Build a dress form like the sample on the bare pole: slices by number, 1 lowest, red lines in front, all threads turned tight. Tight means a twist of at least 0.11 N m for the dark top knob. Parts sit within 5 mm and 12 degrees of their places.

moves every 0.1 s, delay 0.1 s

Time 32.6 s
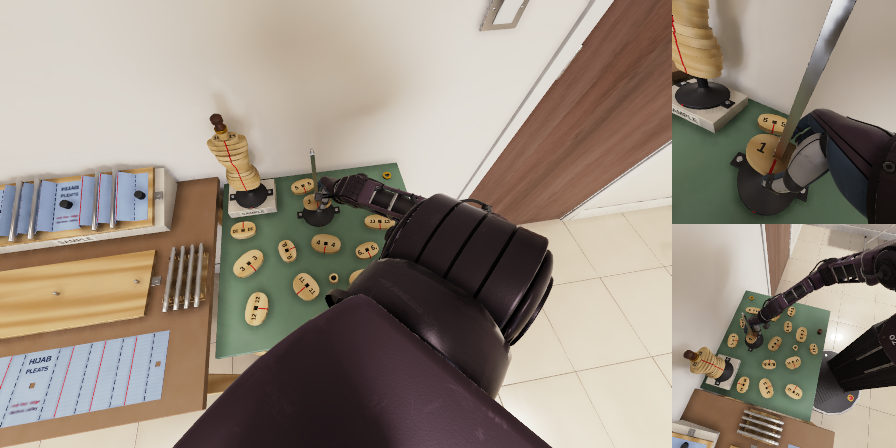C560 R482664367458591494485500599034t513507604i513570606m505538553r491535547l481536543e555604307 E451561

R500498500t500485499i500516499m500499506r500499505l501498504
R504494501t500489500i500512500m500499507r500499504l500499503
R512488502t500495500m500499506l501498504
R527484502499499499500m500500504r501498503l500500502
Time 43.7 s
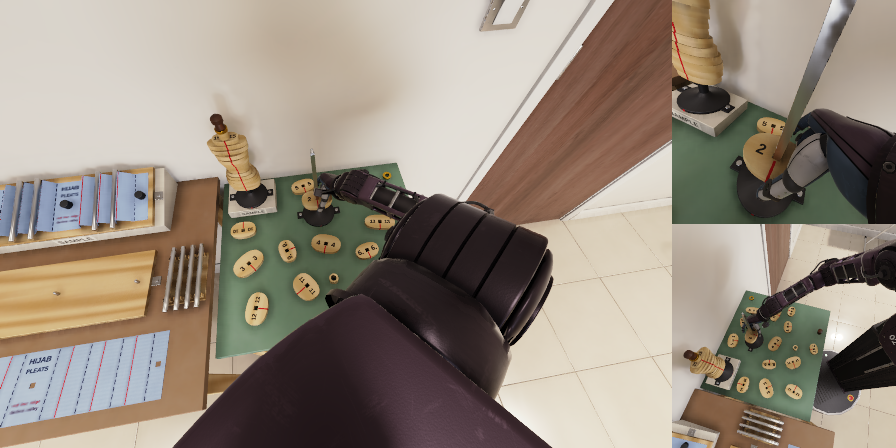C560 R482660368458591493485500599054t513494604i512584605m505537556r492534549l481534544e556604306 E451561

R528480492500503500500t500501500m500499504
R526485479500504500500m500499504r500500502l500500501
R517491465501503500500r500500502
R502498449501503500500e513510458
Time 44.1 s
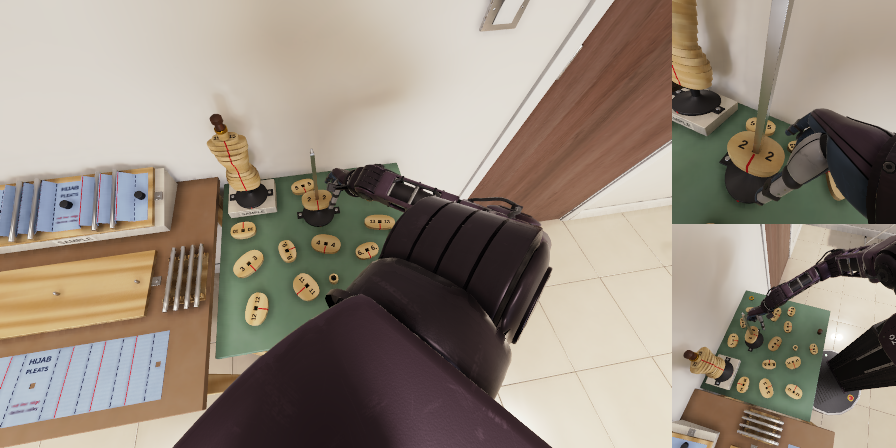C560 R492653363458591495488500599055t513493604i512585605m505536562r492533554l482533547e566599299 E451561

R488502440l501500501
R473506439500500501500r500500501l500500501
R460508445500497501500l500500501
R448512456499492500500l500500502
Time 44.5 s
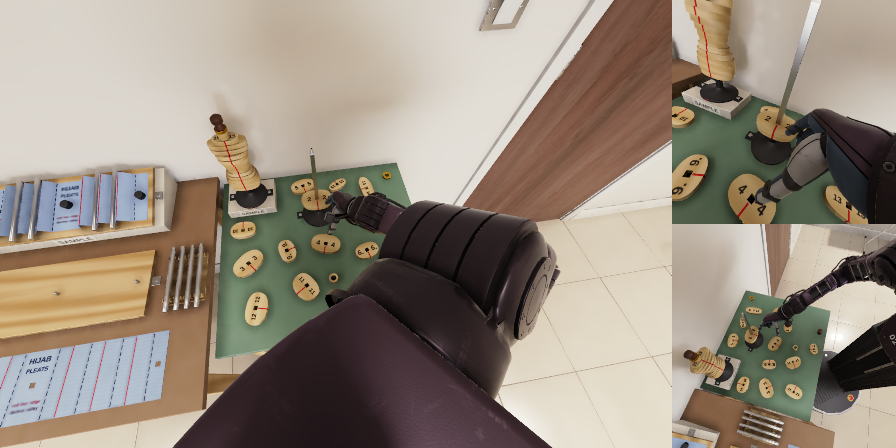C560 R487654342457590497490499599055t513493604i512585605m505536562r492533555l482533548e564608283 E451561

R441515467499486500500
R438518477499481500500
R437521483500477500500
R437522487500473499500
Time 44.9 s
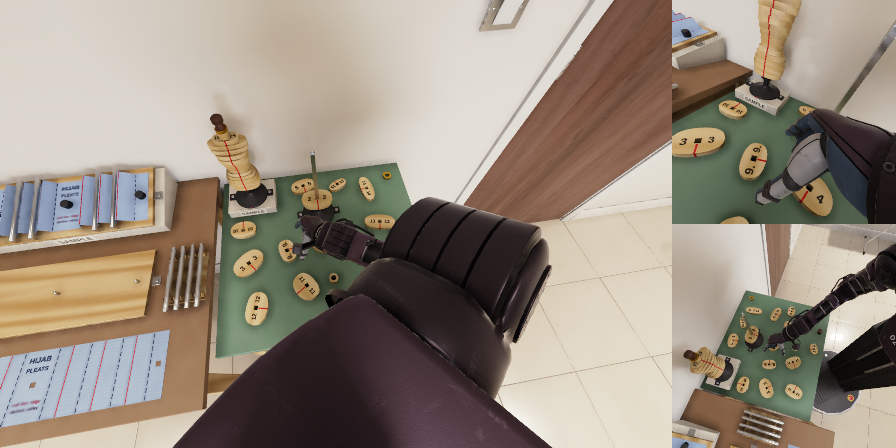C560 R465660330459590488472500596055t513493604i512585605m505536562r492533556l482533550e550616286 E451561

R438523490500471499500
R442523493499472499500
R448522495499474500500
R461517498500479500500
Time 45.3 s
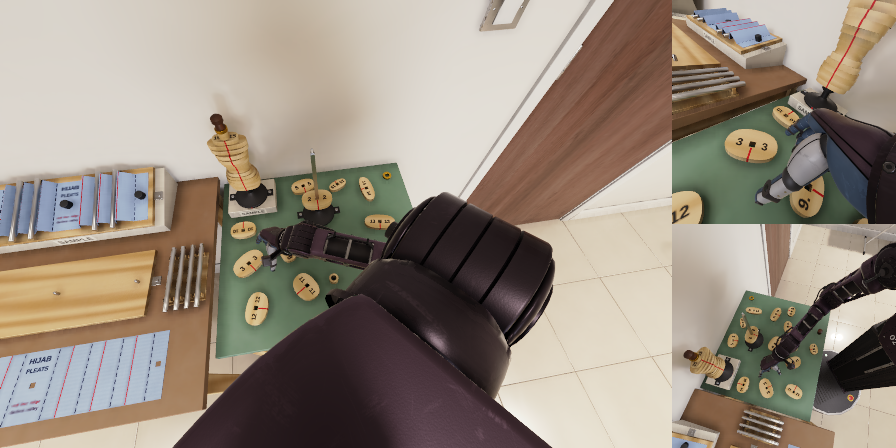C560 R442669325467591474440500580055t513493604i512585605m505536562r492533556l482533550e533617301 E451561

R474511499500486500500
R487505500500493500500
hold
hold
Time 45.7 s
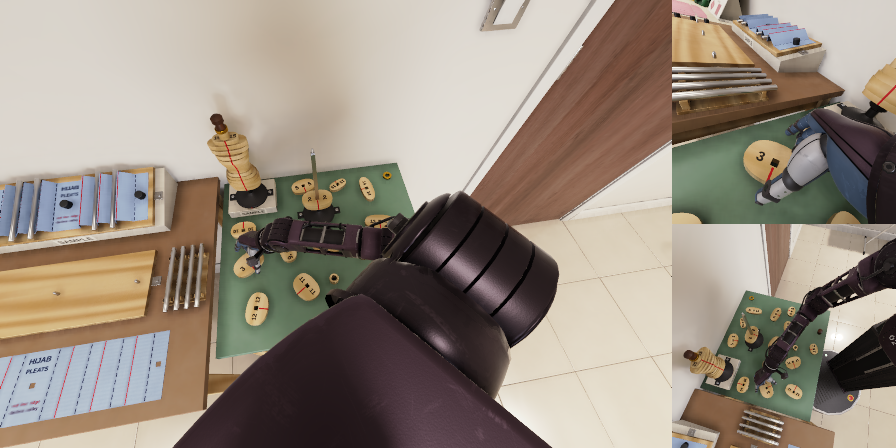C560 R433673324471591469427500569055t513493604i512585605m505536562r492533556l482533550e526615307 E451561

hold
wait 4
R501500500
hold
hold
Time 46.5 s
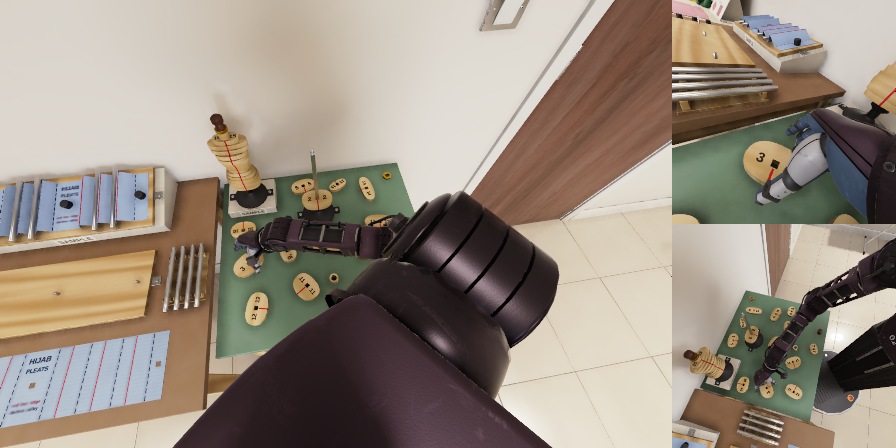C560 R434673325471591469427500568055t513493604i512585605m505536562r492533556l482533550e526615307 E451561

hold
R500507499t500506500i500495500
R501514499
R501515499t500506500i500496500
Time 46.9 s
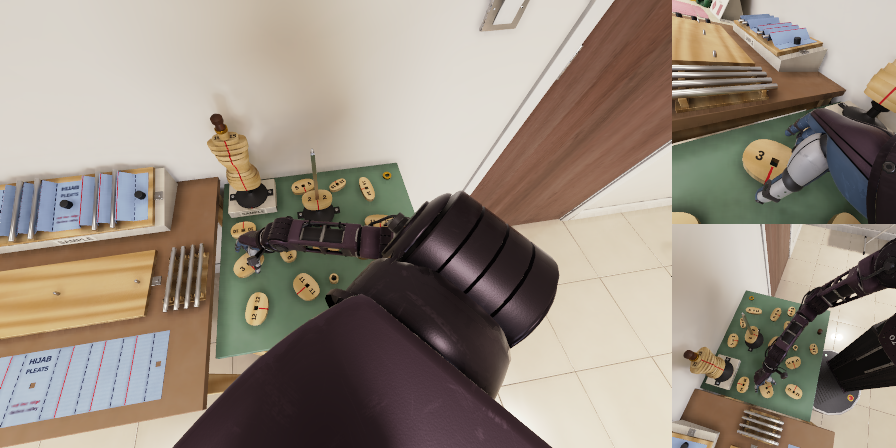C560 R434674325471591469427500568050t513496604i512582606m505536562r492533556l482533550e526615307 E451561

R500511499i500498500
Rt500509501i500492501m500500499r500500499l500500499
Rt500501500i500499500m500501500r500501500l501500500
Rm500501500
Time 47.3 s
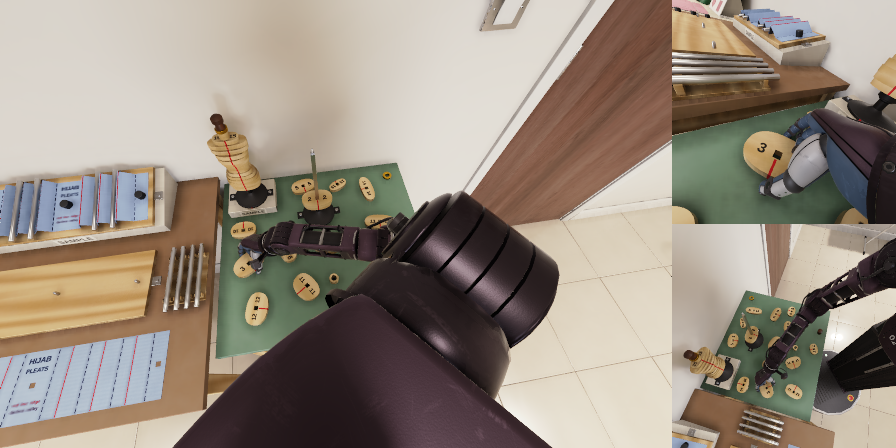C560 R434678325471591469427500568039t513504605i512575606m505537562r492534555l482533550e525616307 E451561

Rm500500501
Rt500498500
Rt500512500i500489500
hold
R500501499i500489500
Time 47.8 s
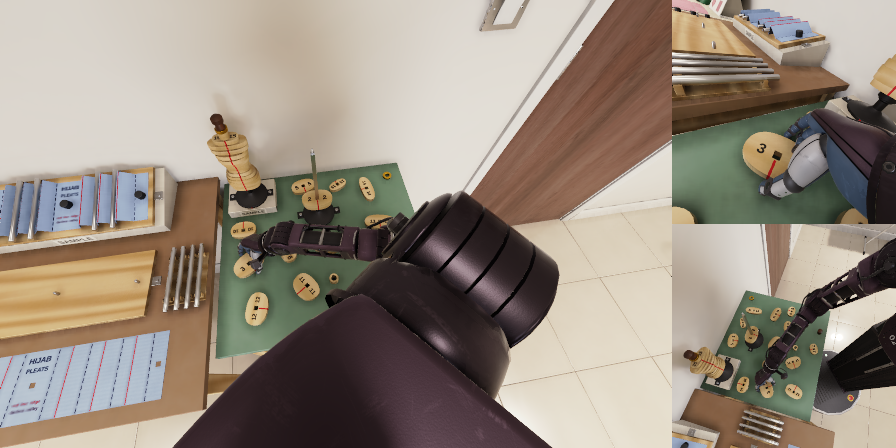C560 R434678325471591469427500568041t513503605i512576606m505537563r492534556l483533550e525616307 E451561

Rt500501500i500499500m500500499
Rt501507500i501493500m500500497r500500498l500500498
Rt501513500i502487500
R500495500t500514499i501486499m500500497r500500497
R501488501t500515499i501484499m500500497l500500498e506496507
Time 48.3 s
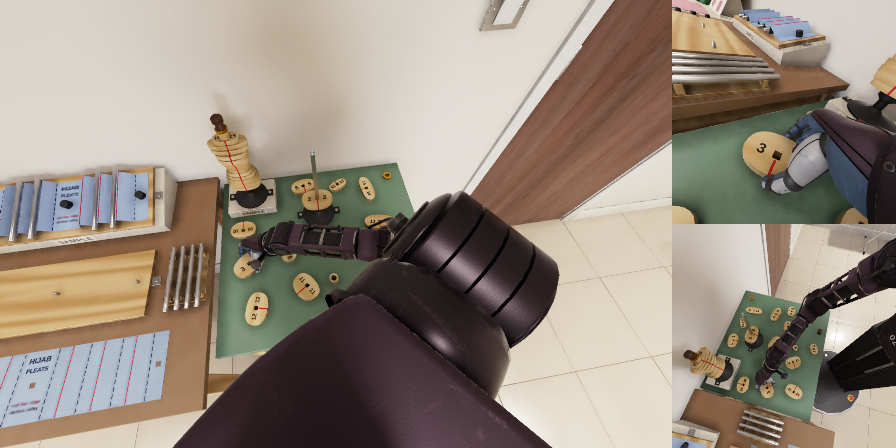C560 R434678325471591469427500568035t513507605i513573606m505537560r492534554l482533548e525616307 E451561

R505474504500501500500r500500498
R511460508500503500500m500500497r500500498l501500498
R517451512500506500500r500500498l501500498
R522447515500507500500
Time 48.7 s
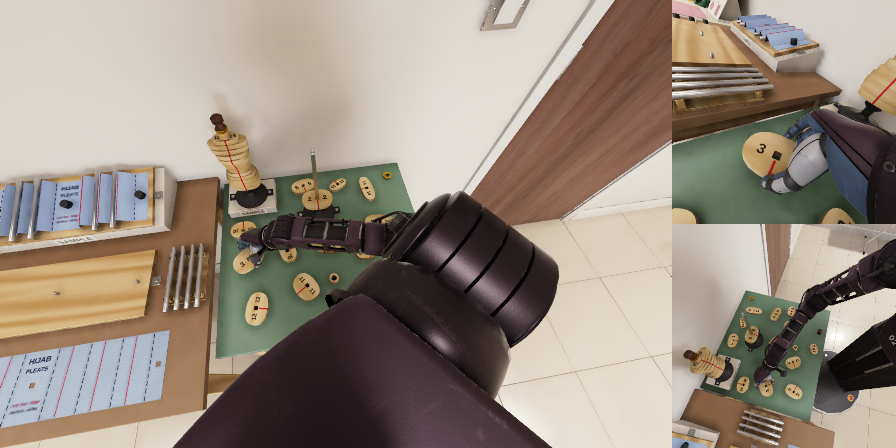C560 R437667327471591470429500570035t513507605i513572606m505537557r492534552l483533547e532613310 E451561

R525448517500508500500m500500498r500500498l500500498
R526448519500508500500
R527449519500508500500
R527449519500508500500m500500498r500501498l500501499
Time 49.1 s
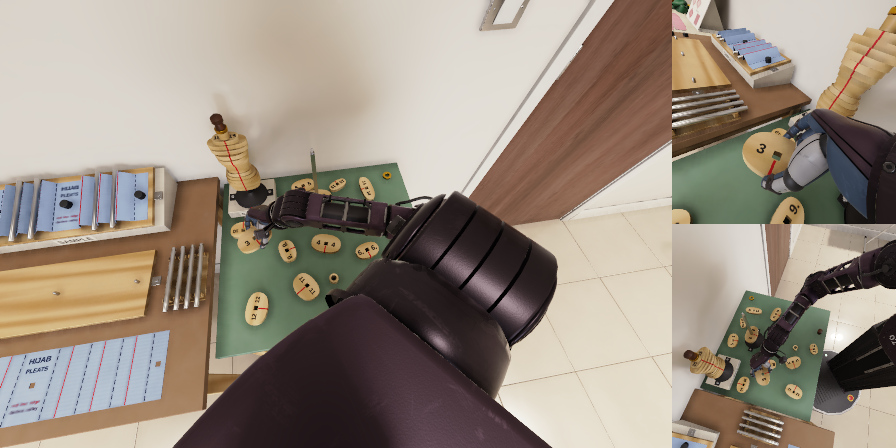C560 R446647334467591473437500577035t513507605i513572606m505537555r492534549l482533544e543606315 E451561

R527449519500509500500
R527450518500509500500
R527450518500509500500
R527450518500509500500e525461516
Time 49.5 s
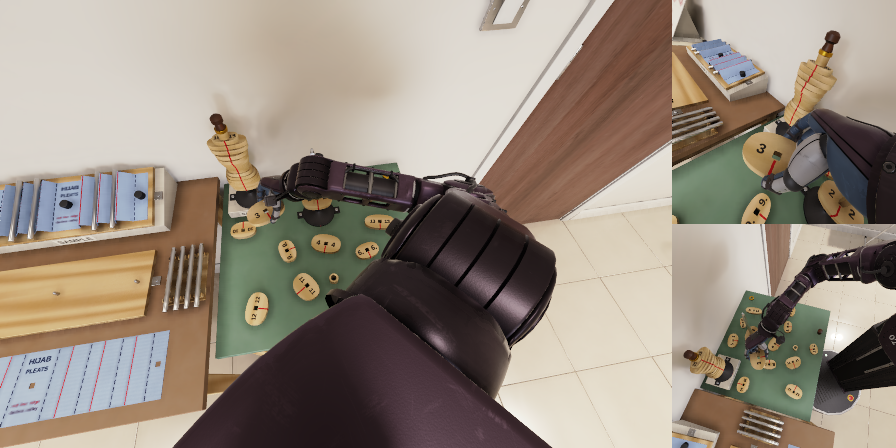C560 R457628341464591477446500584035t513507605i513572606m505537553r492535548l482534544e553595320 E451561

R528451519500510500500
R528451521500511500500
R528457524500512500500
R529464529500514500500
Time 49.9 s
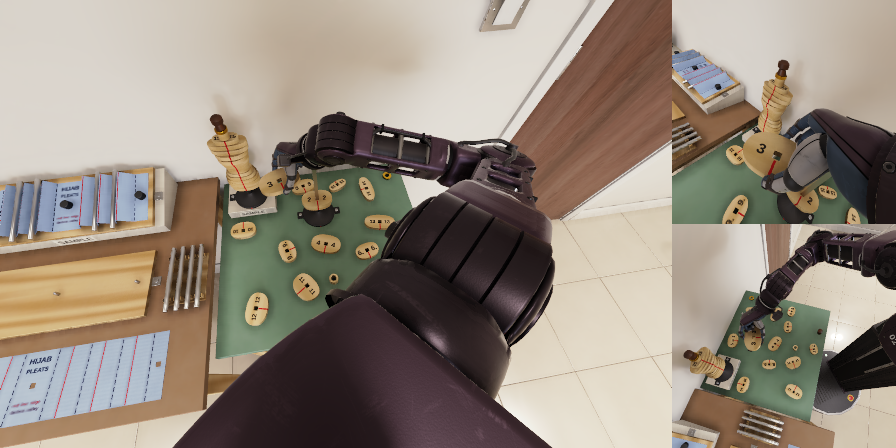C560 R468610349461591482458500591035t513507605i513572606m505537553r492535548l482534544e562580325 E451561

R528479533500515500500m500501499r499501499l500501499
R527495536500516499500
R522507532500515499500
R516512524500511500500
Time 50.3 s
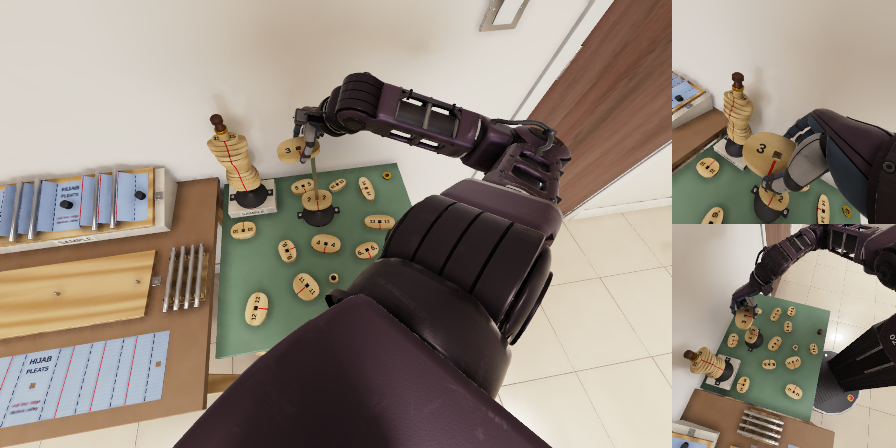C560 R477602360459590489474500597035t513507605i513572606m505538552r491535547l482535543e565577323 E451561

R509510514500507500500
hold
hold
hold
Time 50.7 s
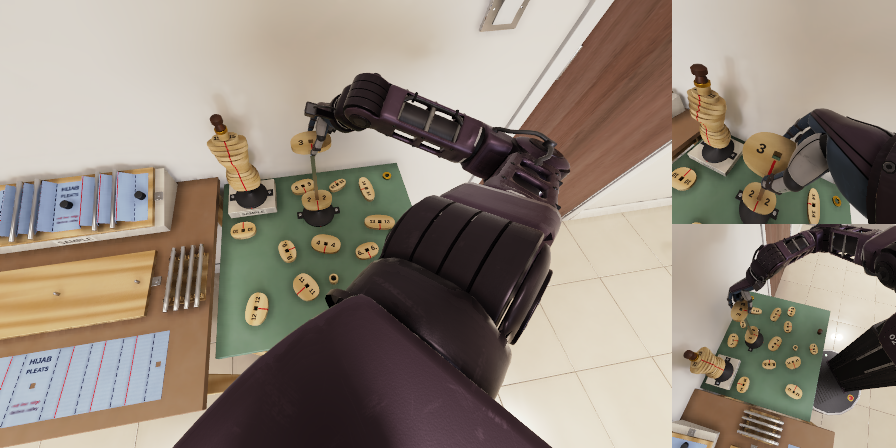C560 R482606367458590493485501599035t513507605i513572606m505538552r491536547l482535543e566580321 E451561

hold
hold
hold
R498499499
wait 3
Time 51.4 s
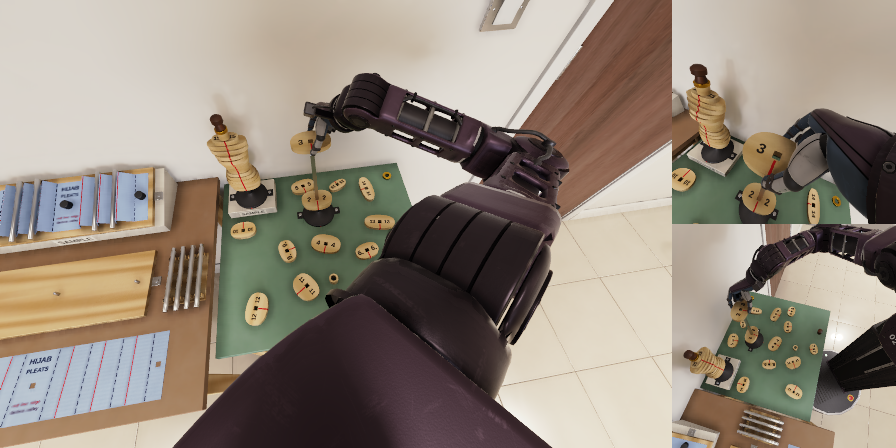C560 R482606367458591493485500599035t513507605i513572606m505538552r491536547l482535543e566580321 E451561

R499504499
R498508500
R498510500t502515499r500501500
R498510500
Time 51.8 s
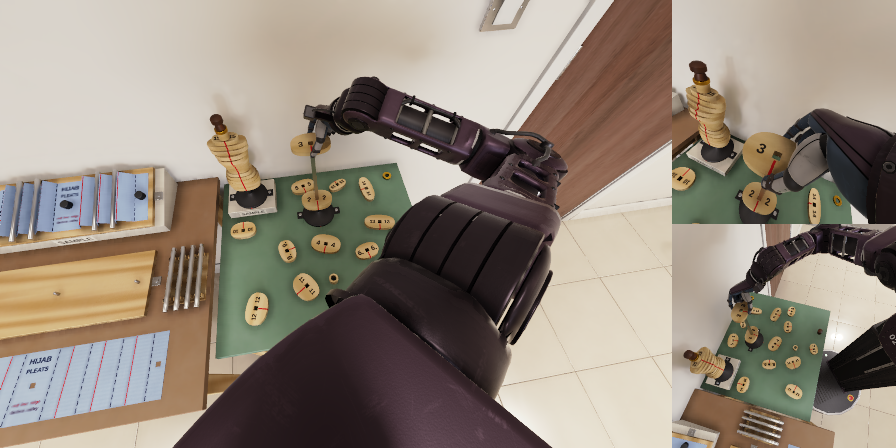C560 R482608367458591493485500599035t513507605i513572606m505538552r491536547l482535543e565581321 E451561

R499511499
R500513499
R500515499
R499520499
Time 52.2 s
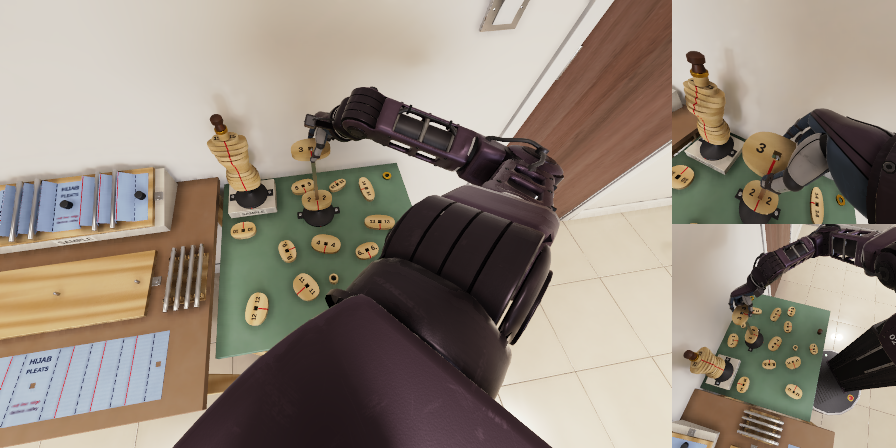C560 R482613367458591493485500599036t513507605i513572606m505538552r491536547l482535543e565583319 E451561

R499531499
R498541499
R498549499
R499551499
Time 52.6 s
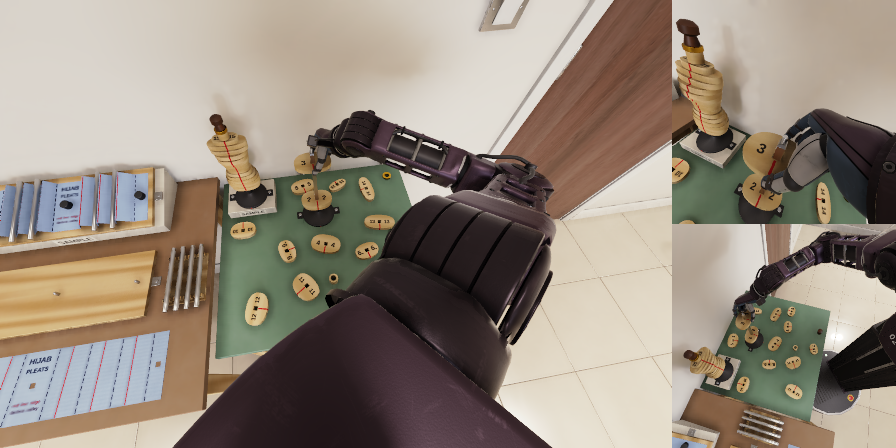C560 R481627367458591493485500599035t513507605i512572605m505538552r491536547l482535543e563590315 E451561

R499553499e491523486
R499553499e489522487
R498551499e488521488
R499546499
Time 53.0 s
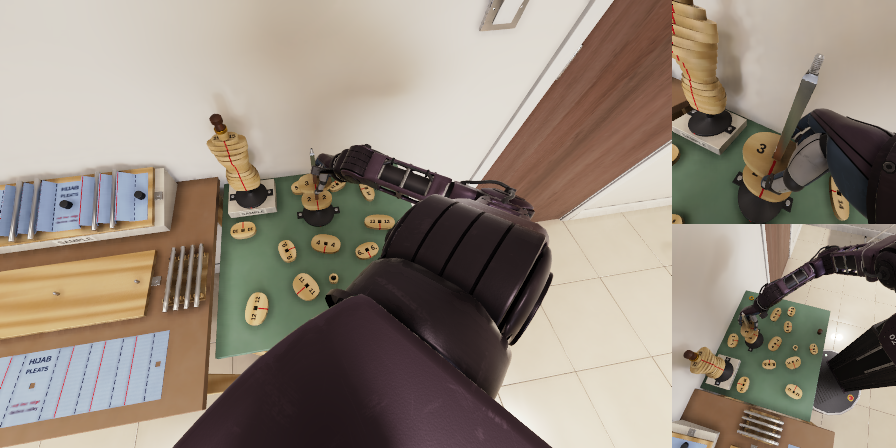C560 R482647367458591493485501599035t513507605i512572605m505538552r491536547l482535543e560599310 E451561

R499535499
R499524499
R498512500
hold
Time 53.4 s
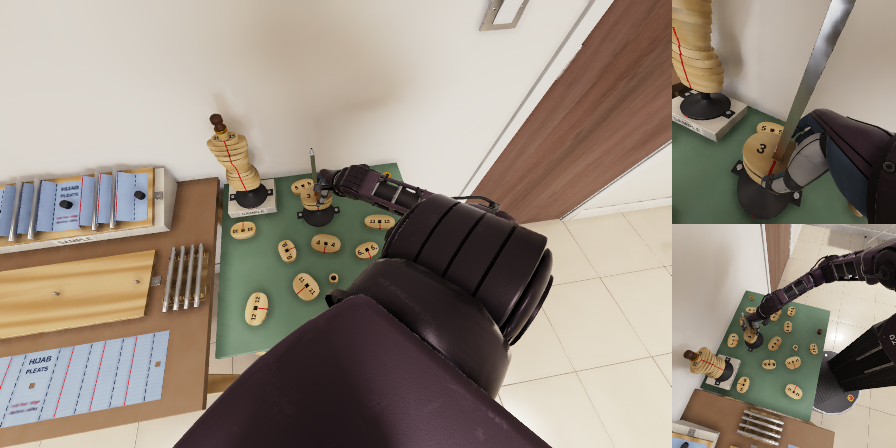C560 R482658367458591493485500599036t513507605i512572605m505538552r491536547l482535543e556603307 E451561

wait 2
R499499500t501512499i501489499
Rt500504500i500496500
Rt500499500i500501500
Rt500497500i500503500
Rt500495500i500505500
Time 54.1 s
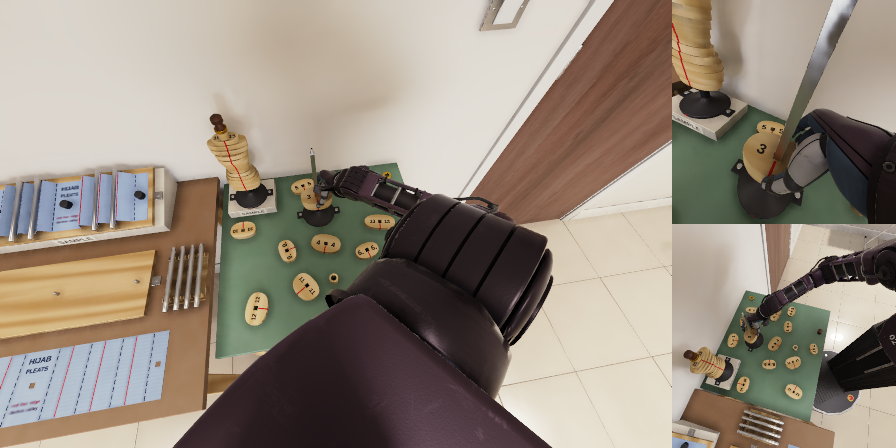C560 R482657367458591493485500599039t512505605i512574605m505538552r491536547l482535543e556603307 E451561

R499498499t500488500i500512500m500499504r500498502l500499503
R503494500t500490500i500509500m500498506r500499502
R509489500t500494500m500499507r500498505l501498505
R522484500500501500500m500500505r500499503l500500503
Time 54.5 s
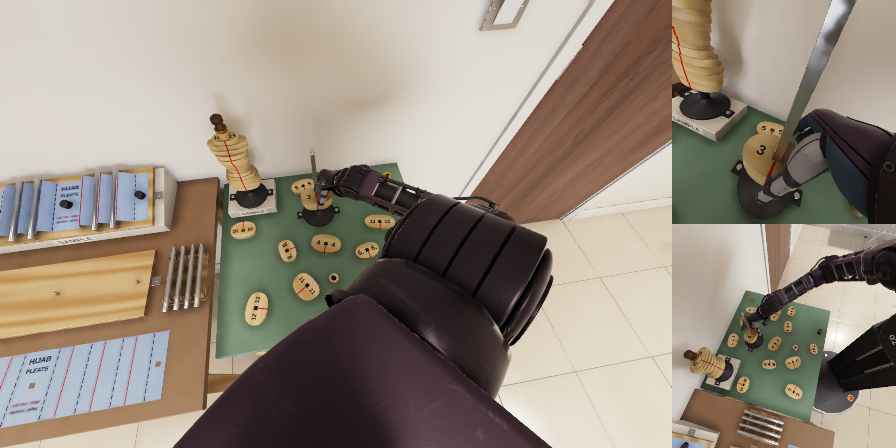C560 R483655368458591493485500599054t512494605i512584605m505536558r491535550l482534546e558602308 E451561

R533483496500502500500m500501504
R538489488500503500500r500500502l500500501
R536498477500505500500m500500502l500500501
R527510464500507500500
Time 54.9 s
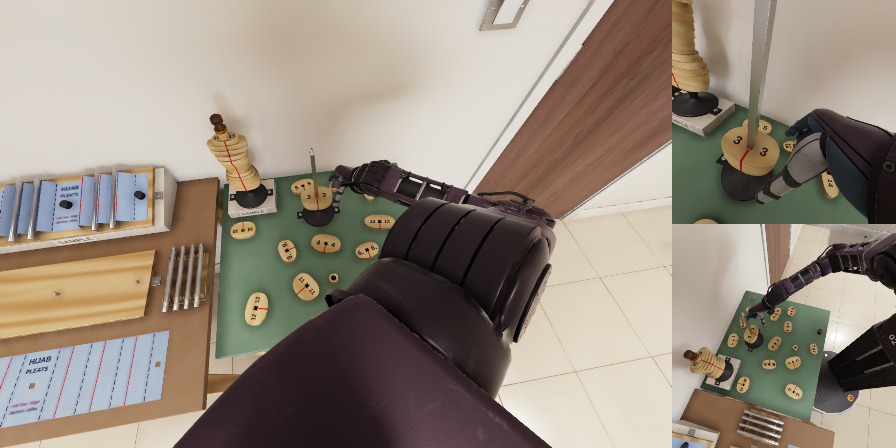C560 R494651365458590495488500599053t512494605i512583606m505537561r491534553l482534548e566596305 E451561

R517519456500508500500r500500502l500500501
R501528454500508499500
R486534458500508499500
R473538464500507500500r500500501e467535458
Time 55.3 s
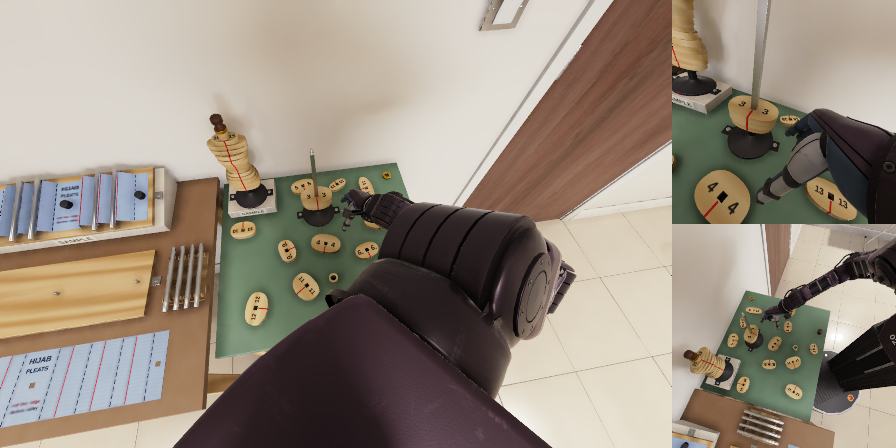C560 R498661348458591500500500600053t512494605i512583606m505536562r491534555l481534549e567605282 E451561

R468536472500505500500e463531468
R472527480500503500500
R480518488
R490509495
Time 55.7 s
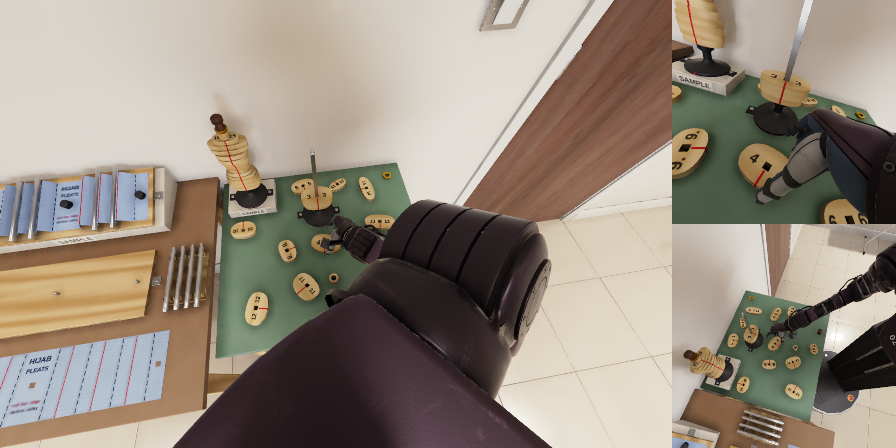C560 R490671340458591502505500600053t512494605i512583606m505536562r491534555l481534549e557614273 E451561

R496504498
hold
hold
R499507499t500505500i500497500l501499501
R498514499i500497500
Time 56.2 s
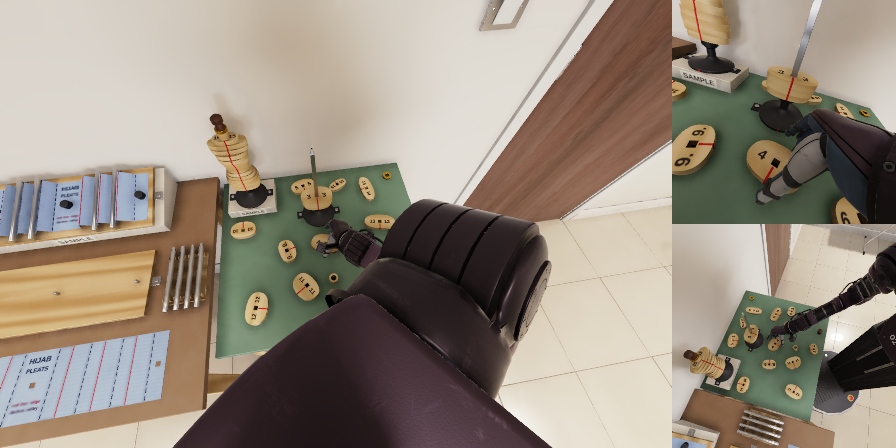C560 R488673339458591502505500600053t512494605i512583606m505536562r491534555l481534549e554615271 E451561

R498516499i500498500
R499512500t500503500i500501499
R500506500i500503499
R500503499t500502500i500504498
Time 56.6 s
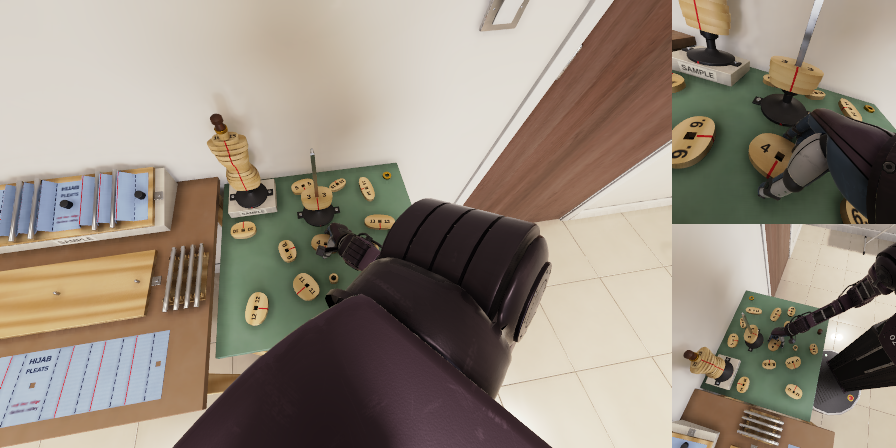C560 R488678339458591502504500600045t512499605i512577607m505536562r492534555l482533550e552617271 E451561

Rt500503500
Rt500509500i500498500m500500498r500500498l500500499
Rt500515500i500491501m500500497l500500498
Rt500515500i500490501r500500497l501500498
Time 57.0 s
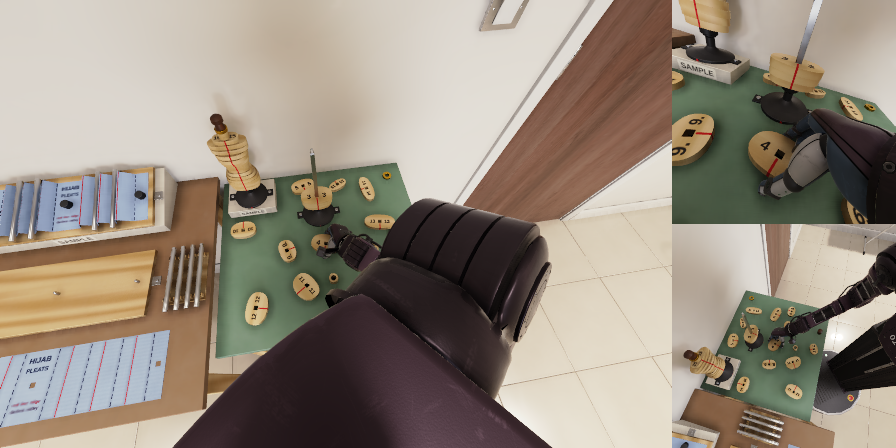C560 R488678339458591502504500600040t513503605i513575607m505536561r492534555l482533550e552617271 E451561

Rt500513500i500492500m500500497l501500498
Ri500493500m500500497r500500498l501500498
R499501500i500494500r500500498
R499499500m500500497r500500498l500500498
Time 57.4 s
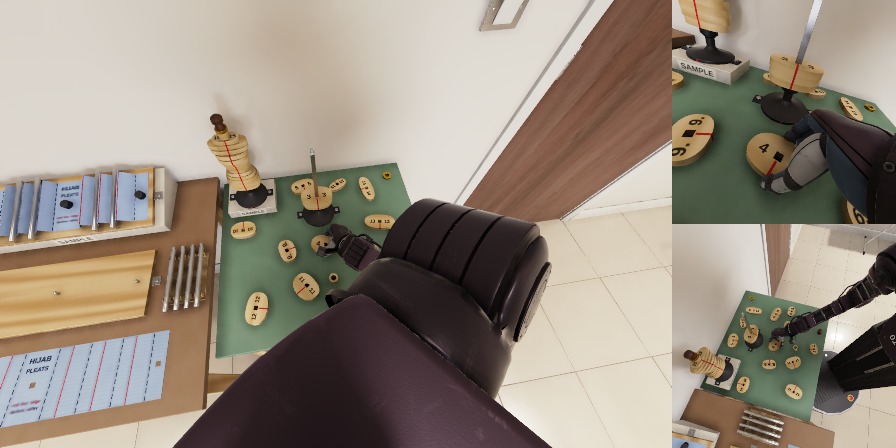C560 R488678339458591502505500600036t513506605i513571608m505537557r492534552l483533547e552617271 E451561

R499492500r500500498l500500498
R498481500
R496464500500498500500m500500498r500500498l500501498
R493451499500496500500e519489513
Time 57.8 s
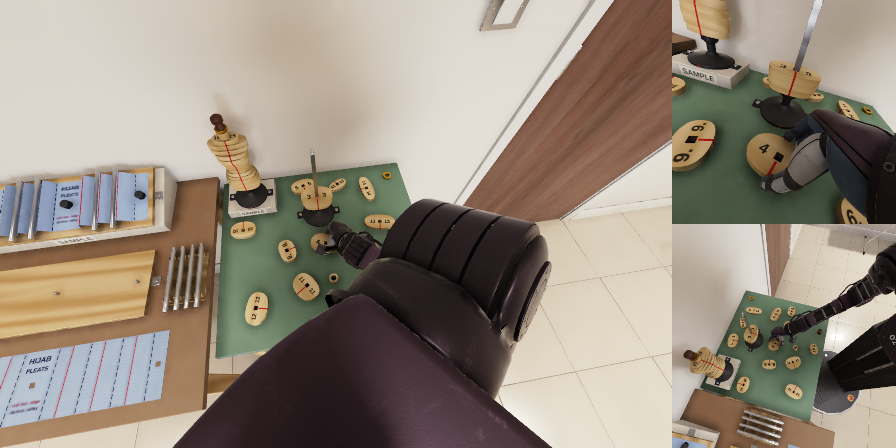C560 R487672339458591502504500600036t513506605i513571608m505537555r492533550l482533545e554615271 E451561

R491442499500494500500e521486520
R490440499500493500500i501495499m500501499r500501499l500501499e519485525
R489440501500491500500e516485531
R489442503500490500500e515483537
